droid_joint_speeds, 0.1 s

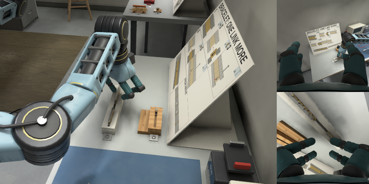R joints 79 0 -69 73 -112 97 122, 504 82 49, 14 11 -98, -58 81 1, 30, tips 19 -23 109, 19 23 109, -19 23 109, -19 -23 109. L joints 16 75 50 126 105 -80 94, 386 309 393, 84 -46 -30, -51 -85 -15, 112, tips 19 66 131, 19 -66 131, -19 -66 131, -19 66 131. Torso joints 592. Base. Camera 461 -543 527, 11 79 -60, 99 -11 3

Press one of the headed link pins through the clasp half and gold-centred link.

[-0.20, 0.38, -0.06, 0.85, -0.41, -0.41, 0.38, 0.73, 0.000, 0.000, 0.000, 0.000, 0.000, 0.000, 0.000, 0.000, 0.000, 0.000, 0.000, 0.000, 0.00, 0.00, 0.00, 0.00, 0.00, 0.00, 0.00, 0.00, 0.000, 0.000, 0.000, 0.000, 0.000, 0.000, 0.000, 0.000, 0.000, 0.000, 0.000, 0.000, 0.000, 0.000, 0.000, 0.00]
